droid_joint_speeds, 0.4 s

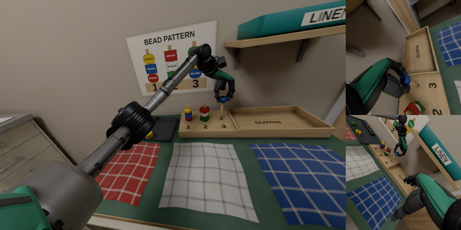R joints 99 55 -42 107 -90 92 -173, 515 -189 265, 9 0 -100, 74 67 7, 96, tips 15 -12 123, 21 106 124, 4 106 125, -13 107 122, -28 104 102. L joints 99 20 -47 53 69 -82 -18, 720 127 153, 0 0 -100, -74 67 0, 30, tips 15 -24 124, 24 -68 126, 6 -69 125, -10 -43 56, -22 -41 51. Torso joints 141. Base. Head 32 17. Camera 201 49 380, 71 50 -50, 50 -85 -14

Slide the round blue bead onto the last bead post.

[0.00, 0.00, 0.00, 0.00, 0.00, 0.00, 0.00, 0.00, 0.000, 0.000, 0.000, 0.000, 0.000, 0.000, 0.000, 0.000, 0.000, 0.000, 0.000, 0.000, 0.000, 0.000, 0.000, -0.06, 0.02, 0.00, 0.04, -0.01, 0.03, 0.00, 0.84, 0.000, 0.000, 0.000, 0.000, 0.000, 0.000, 0.000, 0.000, 0.000, 0.000, 0.000, 0.000, 0.000, 0.000, 0.000, 0.000, 0.000, 0.000, 0.000, 0.00, 0.00]
